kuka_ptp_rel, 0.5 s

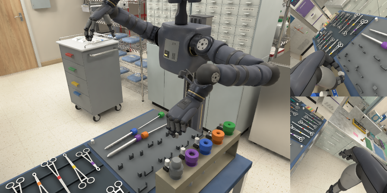R joints 121 14 -79 81 82 -98 67, 540 7 394, 0 0 -100, 100 0 0, 96, tips 15 -12 123, 21 106 124, 4 106 125, -13 107 122, -28 104 102. L joints 32 83 -21 97 81 -65 8, 518 500 141, 1 0 -100, -100 5 -1, 2, tips 15 -34 124, 16 -58 125, 7 -45 63, -10 -42 56, -22 -42 51. Torso joints 652. Base. Camera 924 926 590, -49 -74 -46, -83 56 -3

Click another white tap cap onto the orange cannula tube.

R: PTP_REL {A1 -0.11, A2 -0.20, A3 -0.11, A4 -0.19, A5 -0.09, A6 0.10, A7 -0.02}
L: PTP_REL {A1 6.43, A2 24.98, A3 -21.86, A4 2.78, A5 27.43, A6 16.88, A7 -15.66}
L: GRIP(0.0)
SET_torso({t1 0.8})
